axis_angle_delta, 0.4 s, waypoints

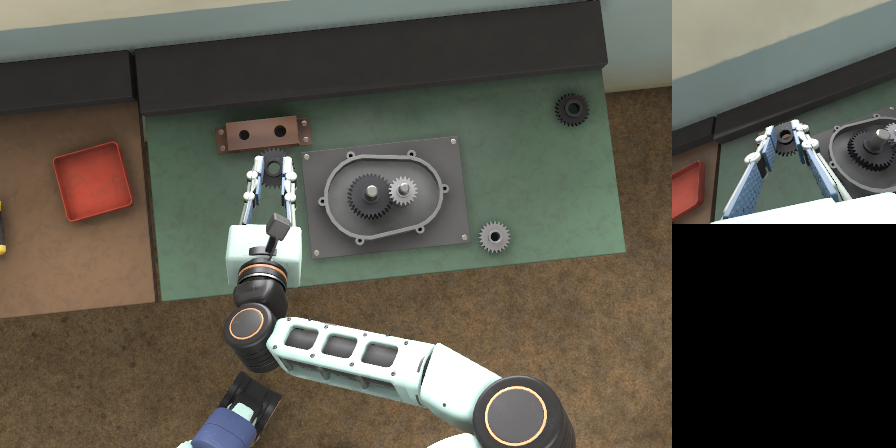R 458 287 141, 67 45 -58, 55 -83 -1, 27. Camera 370 102 1427, 6 5 -100, 58 -82 -1

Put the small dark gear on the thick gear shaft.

position: 5.5 -13.9 0.3; rotation: 0.00 -0.01 1.00 8.7; gripper: 0.0
